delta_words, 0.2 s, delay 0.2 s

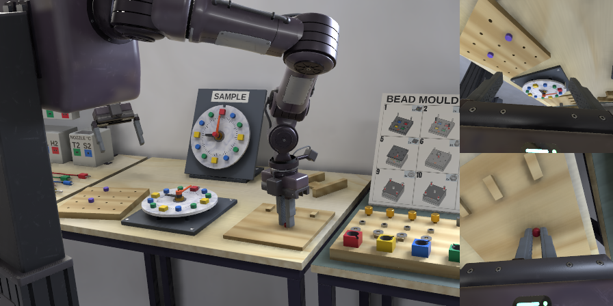R 96 545 1302, 0 100 0, 67 0 -75, 13. L -349 427 1680, 26 84 -48, 88 0 48, 110. Base. Camera 571, -2 27 96, 100 7 0

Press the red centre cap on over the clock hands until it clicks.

R left 1 up 15 away 1 ccw 1 close 12 L right 0 B500500500
